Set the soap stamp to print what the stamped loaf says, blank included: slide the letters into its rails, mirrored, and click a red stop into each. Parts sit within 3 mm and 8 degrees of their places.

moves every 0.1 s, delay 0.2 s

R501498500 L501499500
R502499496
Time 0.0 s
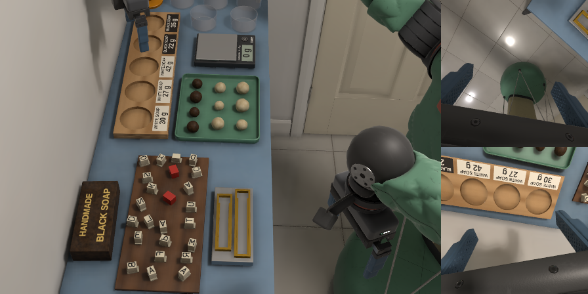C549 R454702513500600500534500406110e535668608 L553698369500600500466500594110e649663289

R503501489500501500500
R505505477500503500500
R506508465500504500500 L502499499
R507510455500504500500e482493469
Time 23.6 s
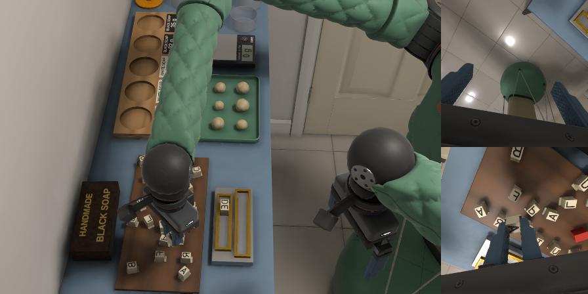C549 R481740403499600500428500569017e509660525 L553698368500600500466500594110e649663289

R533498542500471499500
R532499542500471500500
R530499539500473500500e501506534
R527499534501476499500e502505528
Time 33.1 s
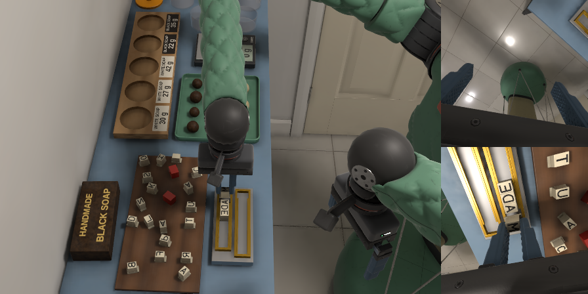C549 R504746431500600500400500505017e511664555 L554698368500600500466500594110e649663289

R501504501
R500504501
R501505501
R501505501
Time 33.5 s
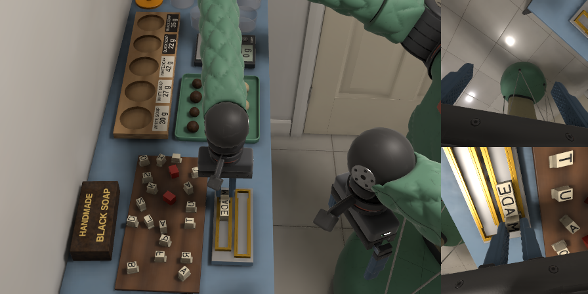C549 R504748431500600500400500505017e510666555 L554698368500600500466500594110e649663289

R501504501
R500503501
R500501499
R500500497
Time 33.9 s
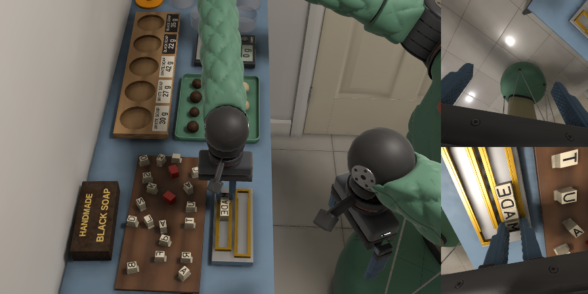C549 R504750431500600500400500505017e510667554 L554698368500600500466500594110e649663289

R501499496
R501499495
R500499495
R500499495
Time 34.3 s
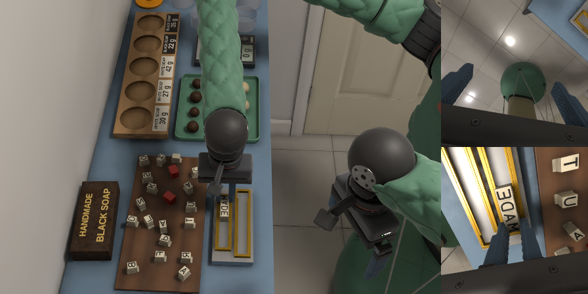C549 R504751430500600500400500505017e509667553 L554698368500600500466500594110e649663289

R500499496
R500499496500500500511
R500499497
R501499499
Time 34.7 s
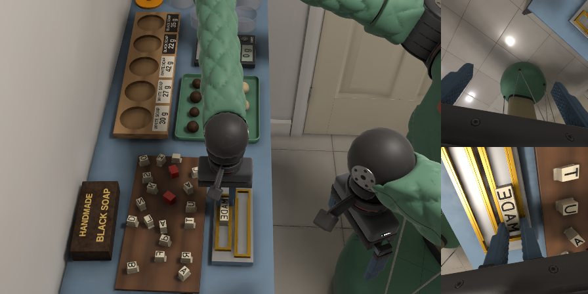C549 R504751427500600500400500505017e509667550 L554698368500600500466500594110e649663289

hold
hold
hold
R501488501
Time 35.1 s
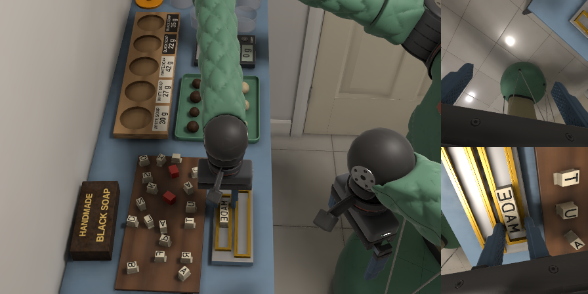C549 R504751426500600500400500505028e509667550 L554698368500600500466500594110e649663289

R500480501500501500497e502492498
R497481500500507500500
R493489500500515500500
R486495498500527500500
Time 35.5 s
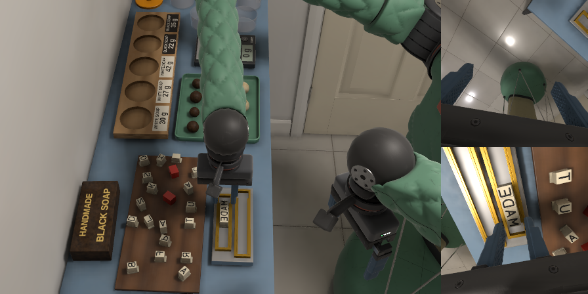C549 R503745426500600500400500509025e510663550 L554698368500600500466500594110e649663289

R480498497500538500500e500496489
R476499495500548500500e501493486
R473498495500552501500e501493485
R472498495500554501500e500494483
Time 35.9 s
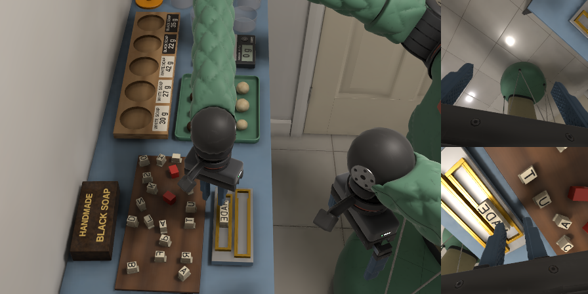C549 R495744424501600500418500558025e511660547 L553698368500600500466500594110e649663289

R472498495500555500500e500494482
R472498495500555500500e501494481
R472499495500556500500e501494479
R473499495500554501500
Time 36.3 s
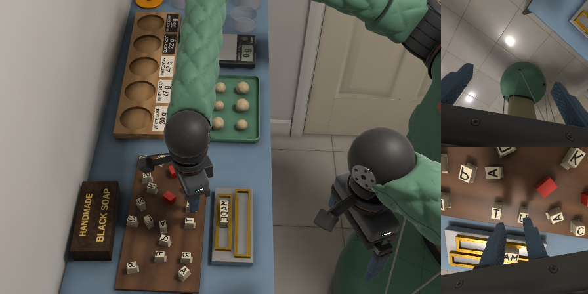C549 R483744422501600500486500599025e512656541 L554698368500600500466500594110e649663289

R473498495500555501500
R473498494500555501500
R472499495500555500500e502495473
R472499495500555500500
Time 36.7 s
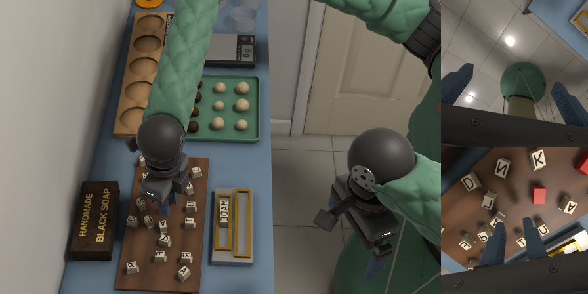C549 R471744420500600500562500579025e513652534 L554698368500600500466500594110e649663289

R473498495500554501500
R475498496500550501500
R478499496500544500500
R483505497499533500500
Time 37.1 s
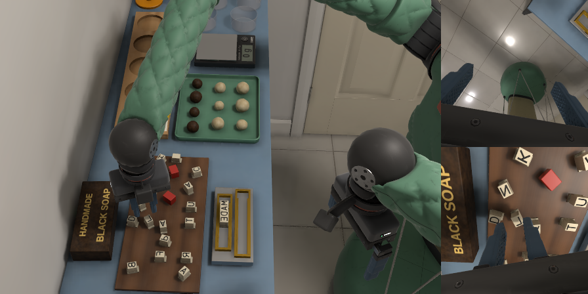C549 R459744417500600500599500512025e514648525 L554698368500600500466500594110e649663289

R490512498500521501500
R496509501500511501500
hold
hold
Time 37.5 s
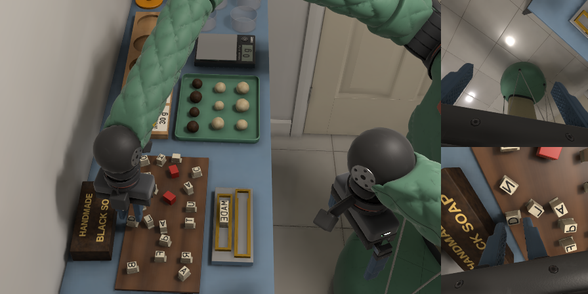C549 R454748416500600500597500476025e514649520 L553698368500600500466500594110e649663289

R501498501
R500500501
R500505500500499500500
R501509500
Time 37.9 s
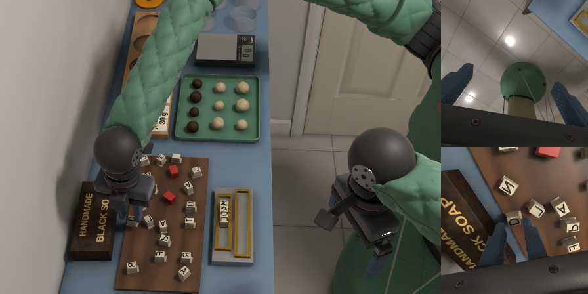C549 R453748416500600500597500476025e514649520 L554698368500600500466500594110e649663289

R501510500
R501508501
R501504501
hold
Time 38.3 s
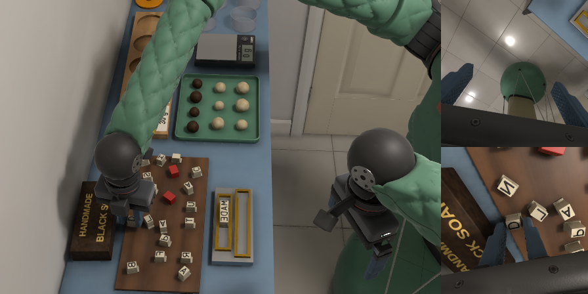C549 R453752416500600500597500477025e513651519 L553698368500600500466500594110e649663289

hold
R501498502500499500475
hold
R500499501
hold
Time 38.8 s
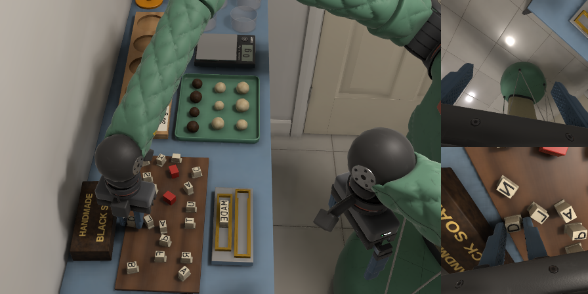C549 R454753416500600500597500477017e513651519 L554698368500600500466500594110e649663289

hold
hold
R501486502
R501474502499499500500
R504469503499494500500
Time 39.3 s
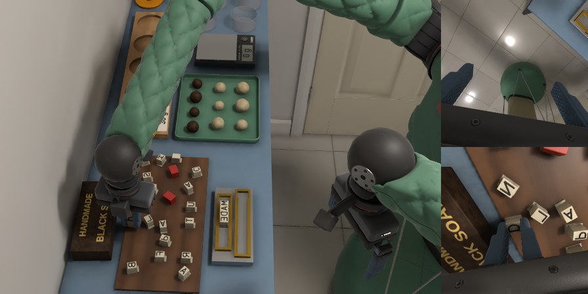C549 R453753416500600500597500478017e513651519 L554698368500600500466500594110e649663289

R509475504500486500500
R515483506500473500500
R521491508500461500500
R525496510500452500500e494510515
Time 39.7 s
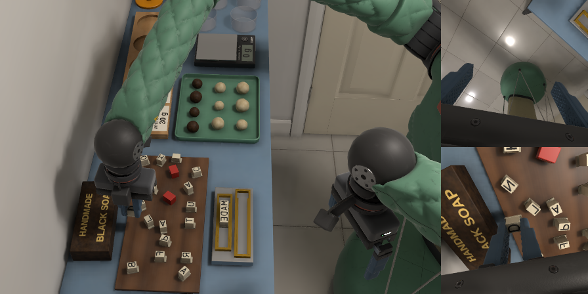C549 R456742417500600500600500492017e515647524 L554698368500600500466500594110e649663289

R527498511500449500500e494511515
R530498511500445500500
R529499511500446500500
R529499510500445500500
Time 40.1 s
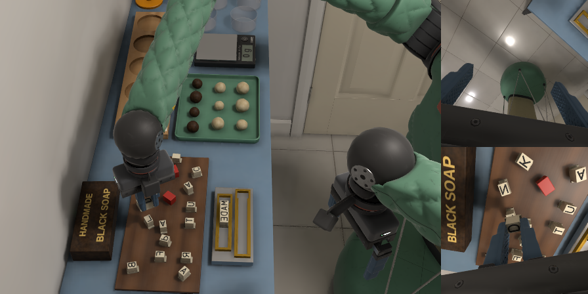C549 R467741420500600500580501559017e514649535 L553698368500600500466500594110e649663289

R529499510500445500500e494515513
R529498511500446500500
R530498511500446500500
R529499511500446500500
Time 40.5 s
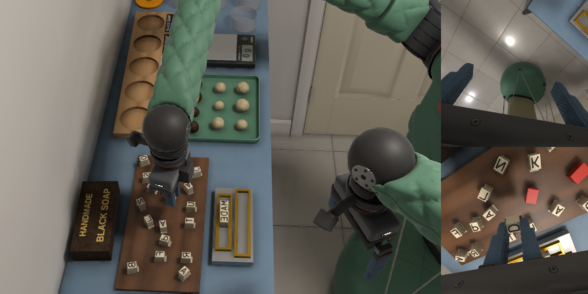C549 R477741423500600499522501598017e513653542 L553698368500600500466500594110e649663289

R529499511500445500500e495515510
R529499511501445500500e496513509
R528499510500446500500e496514509
R527499510500449499500e495516508
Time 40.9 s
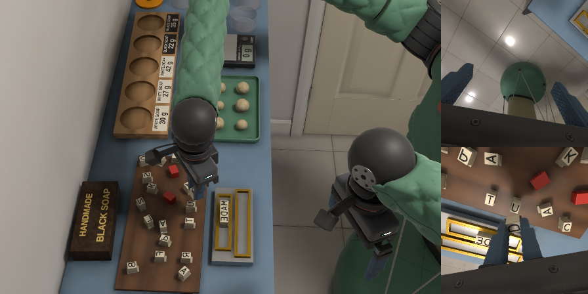C549 R491740428499600500437500577017e512658551 L553698368500600500466500594110e649663289

R524499509500456499500e496513506
R518501507500468500500
R512504505500479500500
R505507503500489500500
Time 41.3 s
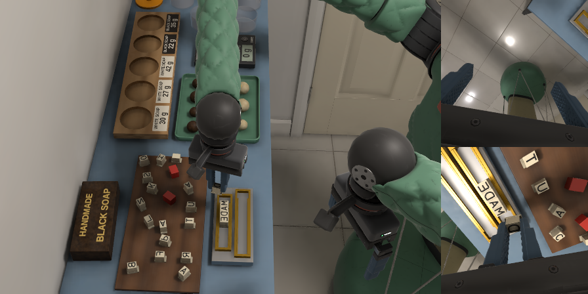C549 R502741431500600500402500518017e512662555 L554698368500600500466500594110e649663289

R502509501
R501506501
hold
hold
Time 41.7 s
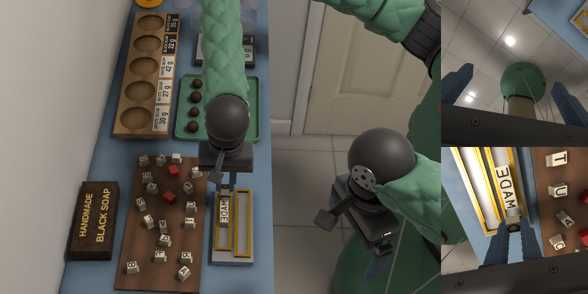C549 R504744431500600500400500504017e511664556 L553698368500600500466500594110e649663289

hold
R500499501
R500502501
R501504501
R501505501
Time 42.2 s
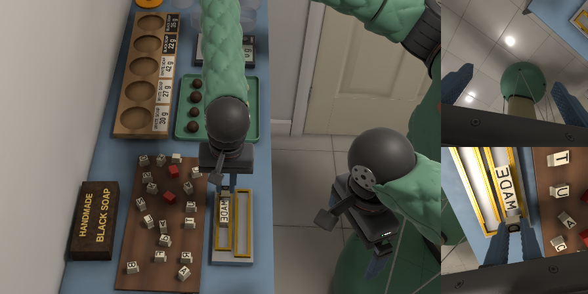C549 R504744431500600500400500504017e511665556 L554698368500600500466500594110e649663289

R501505501
R500505501
R500505501
R500504502
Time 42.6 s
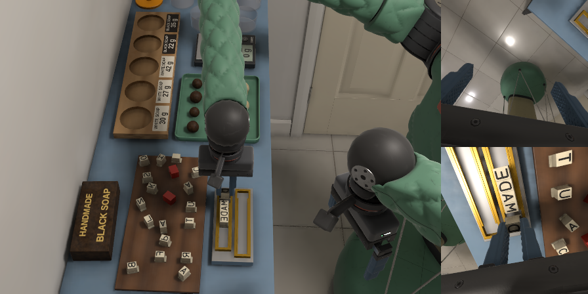C549 R504747431500600500400500504017e510666555 L554698368500600500466500594110e649663289

R501504502
R501504501
R501503500
R501502499
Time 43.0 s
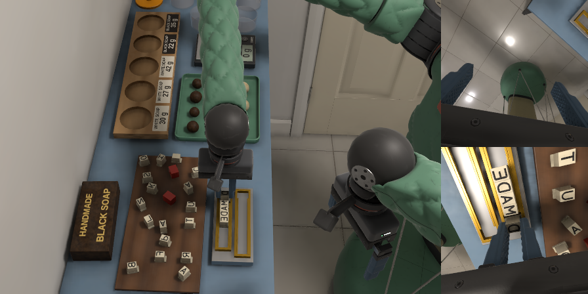C549 R504749431500600500400500504017e510667555 L554698368500600500466500594110e649663289

R500500498
R500499496
R501499495
R501499495
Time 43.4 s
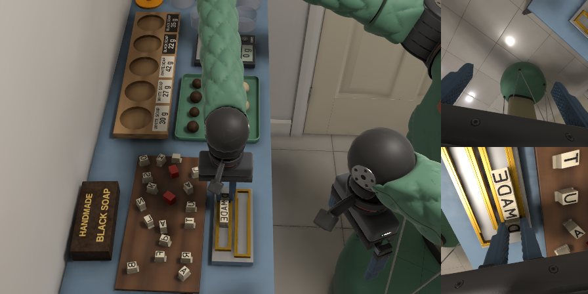C549 R504750430500600500400500504017e509668554 L554698368500600500466500594110e649663289

R501499495
R500499495
R500499495500500500511e498501490
R501499497e498501491
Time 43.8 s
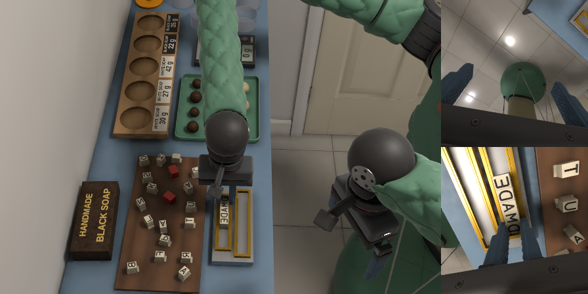C549 R504750428500600500400500504017e509668551 L554698368500600500466500594110e649663289

Re498503494
hold
hold
hold
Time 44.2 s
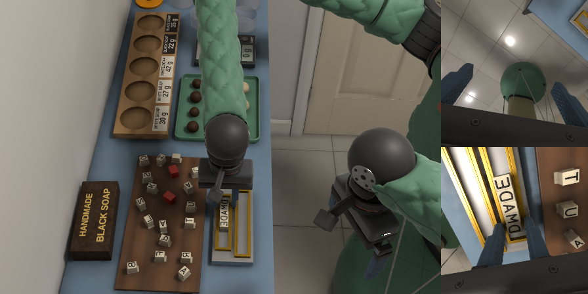C549 R504751426500600500400500504028e509667550 L554698368500600500466500594110e649663289

hold
R500489501
R499480501500501500500
R494480502500504500500
R487489502500509500500
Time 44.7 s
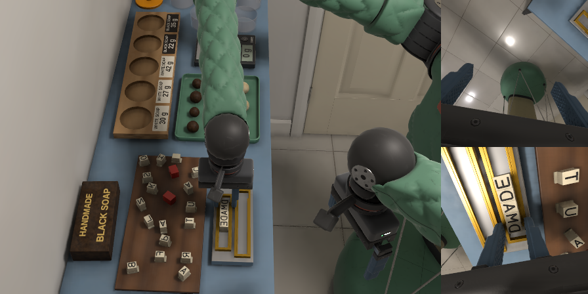C549 R504748426500600500400500505028e509665550 L553698368500600500466500594110e649663289

R475496502499516500500e499501496
R464498502500523500500e498502494
R456499503500528500500e498503492
R452499502500531500500e497504490
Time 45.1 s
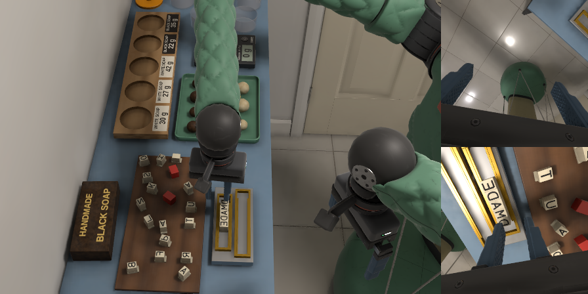C549 R496744427500600500402500522028e510664550 L554698368500600500466500594110e649663289

R451498502500532500500e496506487
R452498503500531500500e496505486
R455499503500529501500
R460500503500526501500
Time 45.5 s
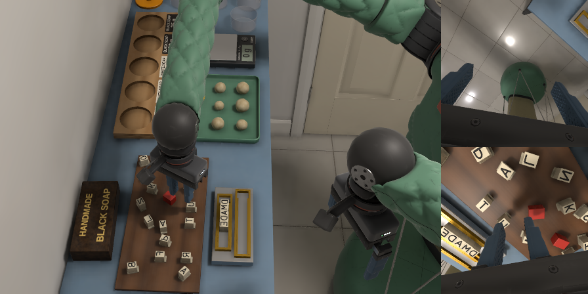C549 R478744428501600500419501558028e509664548 L553698368500600500466500594110e649663289

R471506502500519501500
R481511502500512501500
R491509502500506501500
hold
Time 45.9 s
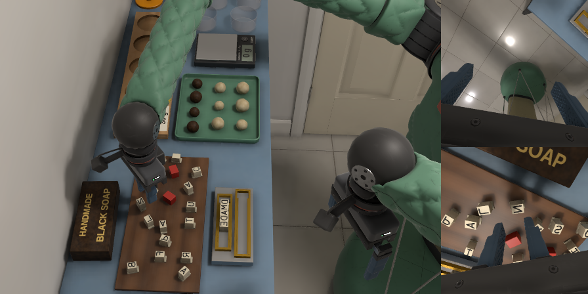C549 R460746429501600500448500585028e508666544 L553698368500600500466500594110e649663289

hold
hold
R501504501
R501509500499500500500
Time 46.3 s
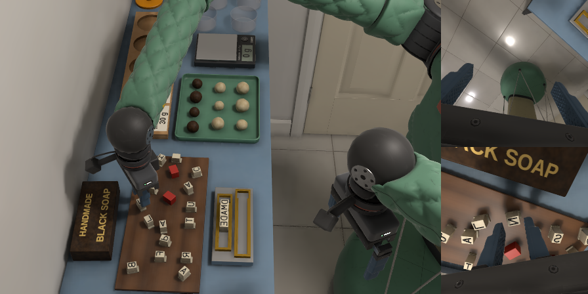C549 R458748429500600500450500587028e508667544 L554698368500600500466500594110e649663289

R501511500
R500509501
hold
R501500501
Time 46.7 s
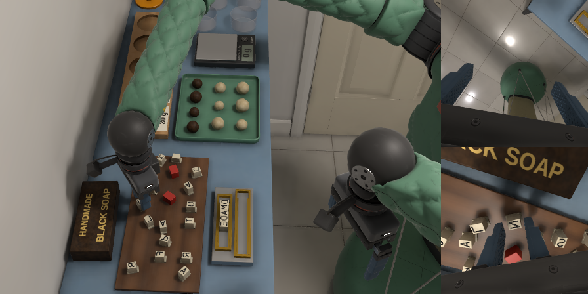C549 R458752429500600500450500587028e507669544 L553698368500600500466500594110e649663289

R501498501500500500472
hold
hold
hold
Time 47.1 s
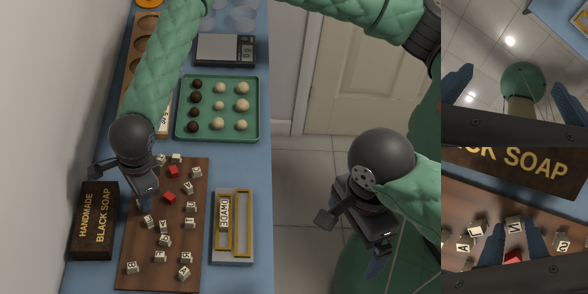C549 R458753429500600500450500587017e507669544 L554698368500600500466500594110e649663289

hold
hold
R501486502
R502474502500499500500e502492495
R507470502500496500500e504488497
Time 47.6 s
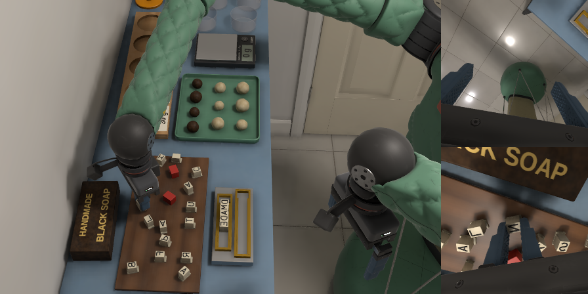C549 R458751429500600500450500587017e507669544 L553698368500600500466500594110e649663289

R515474502500491500500e502494499
R526482503500484500500e501498504
R536491504500478500500e501500507
R544496504500472500500e501502509
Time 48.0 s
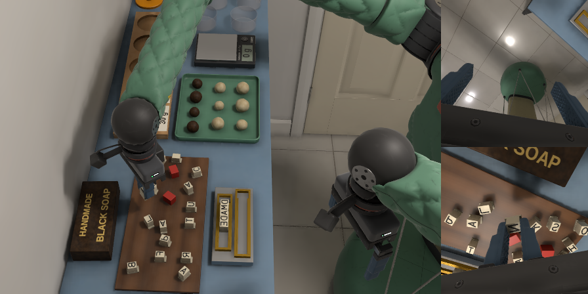C549 R464741429500600500439500579017e509663547 L554698368500600500466500594110e649663289

R549498505500469500500e500504509
R551498505500468499500e500503508
R551498505500469499500
R548499505500471499500
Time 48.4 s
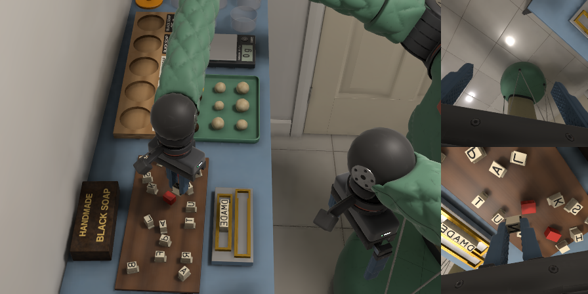C549 R484740430499600500411500546017e511662553 L554698368500600500466500594110e649663289

R541500504500474499500
R532502503500480499500
R520504503500488500500
R510507502500494500500
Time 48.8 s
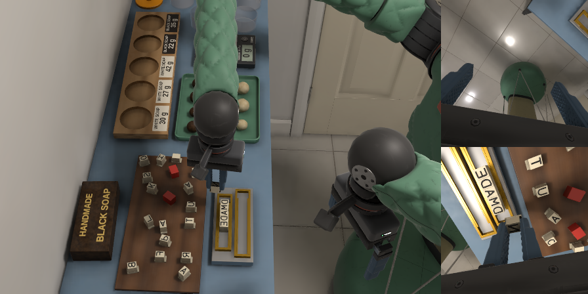C549 R502741431500600500400500510017e511663556 L554698368500600500466500594110e649663289

R503508501
R501506501
hold
hold
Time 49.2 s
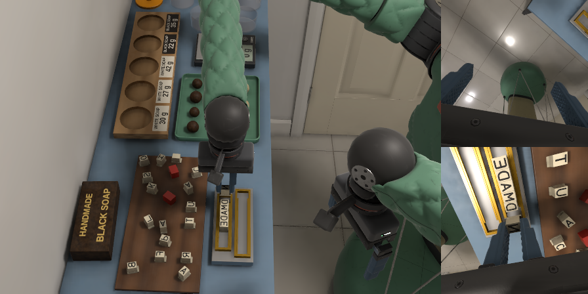C549 R504744431500600500400500505017e510665556 L553698368500600500466500594110e649663289

hold
R500499501
R500502501
R500504501e498503495
R501505501
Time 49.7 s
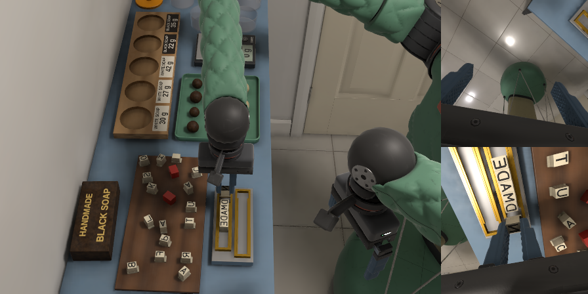C549 R504745431500600500400500505017e510665555 L554698368500600500466500594110e649663289

R501504501
R501505502
R500505502
R500505501
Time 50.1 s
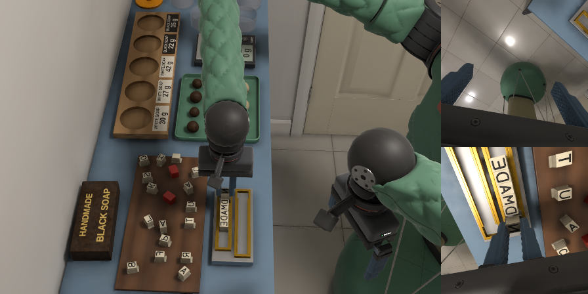C549 R504747431500600500400500505017e510665555 L554698368500600500466500594110e649663289

R501505501
R501504501
R501503501
R500501500
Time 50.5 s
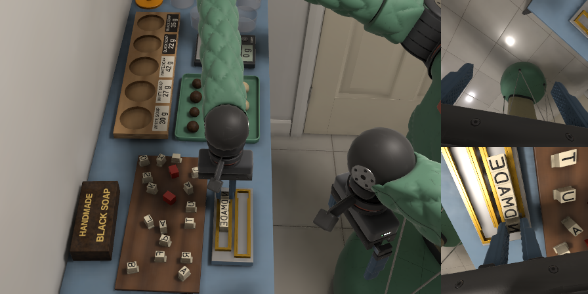C549 R504750431500600500400500505017e510667555 L553698368500600500466500594110e649663289

R500500498
R500499496
R501499495
R501499495
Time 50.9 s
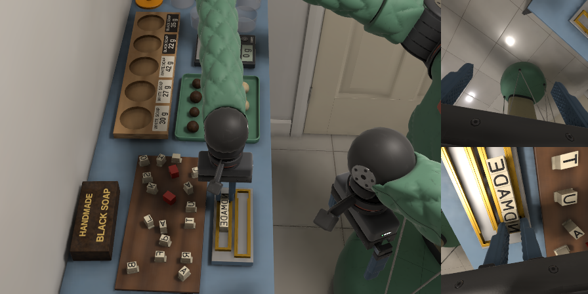C549 R504750430500600500400500505017e509667554 L554698368500600500466500594110e649663289

R501499495
R500499495
R500499495
R500499497500500500511
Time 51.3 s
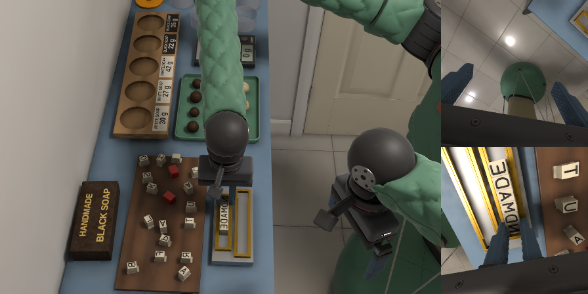C549 R504750427500600500400500505017e509667551 L553698368500600500466500594110e649663289

R501499499
hold
hold
hold
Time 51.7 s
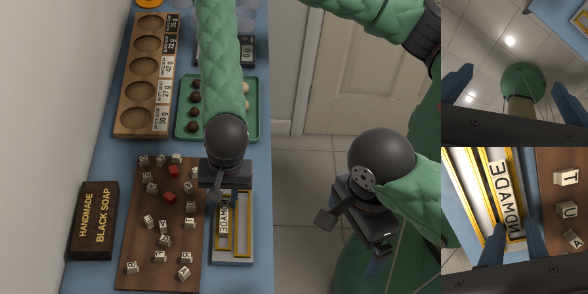C549 R504750426500600500400500505028e508667550 L554698368500600500466500594110e649663289

hold
R500489501
R500480501499499500497e502494498
R497481500499494500500
R493488498500488500500
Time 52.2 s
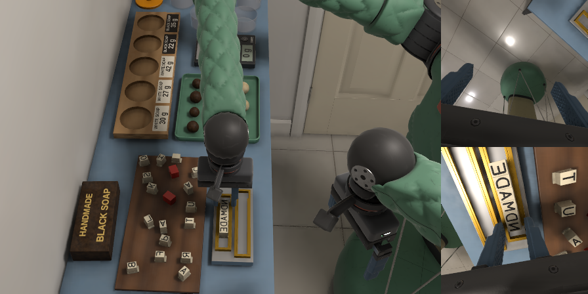C549 R503747426500600500400500504025e509666550 L553698368500600500466500594110e649663289

R485495495500478500500
R478498492500467500500
R473500491500460500500e493515485
R471499489500456500500
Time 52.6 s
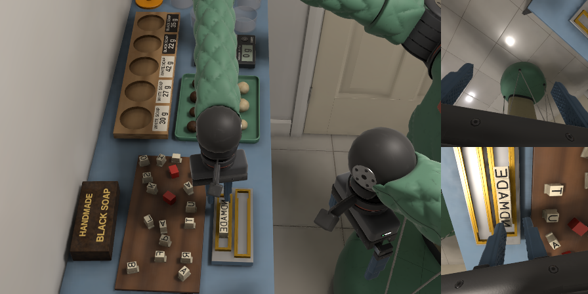C549 R497744424500600500404500473025e508668549 L554698368500600500466500594110e649663289

R471498489499455501500
R471499489499453501500
R470498489500454501500e494516482
R470499489500454500500e494515478
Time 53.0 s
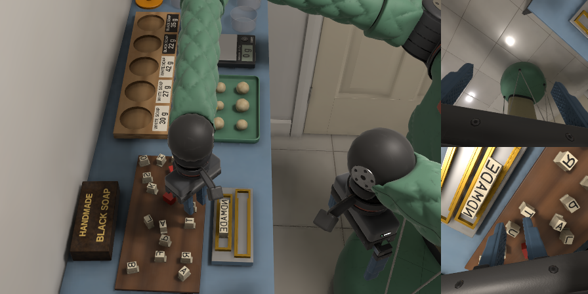C549 R485744419500600499440500420025e505674544 L554698368500600500466500594110e649663289

R473498490500458500500e495515480
R476500492500463501500e496514482
R483506494499472501500
R489510496499482501500
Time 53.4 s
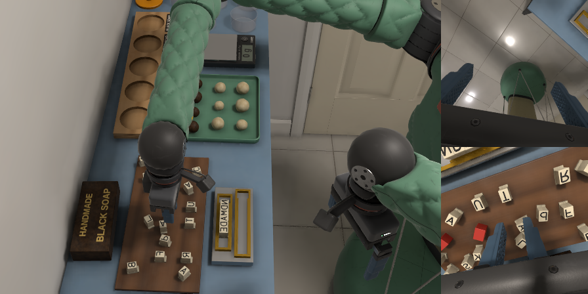C549 R473744415501600500498500400025e504679537 L553698368500600500466500594110e649663289

R495509499500491500500
hold
hold
hold
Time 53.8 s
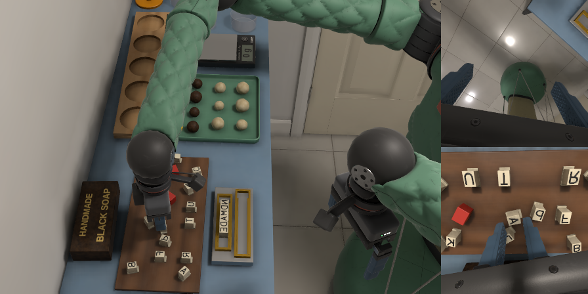C549 R469748414501600500516500401025e503682536 L553698368500600500466500594110e649663289

hold
R501504501
R501509501
R501512502
